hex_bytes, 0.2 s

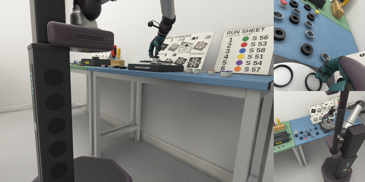R 111 -53 1041, -1 100 0, -40 0 92, 41, tips 19 23 124, 24 79 125, 6 79 125, -10 40 66, -22 40 59. Base. Camera 861, 1 17 98, 100 -3 0

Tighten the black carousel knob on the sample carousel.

7C97137FB8057E977C8227E07DC7F5800800800800800800800800800800800800800800800
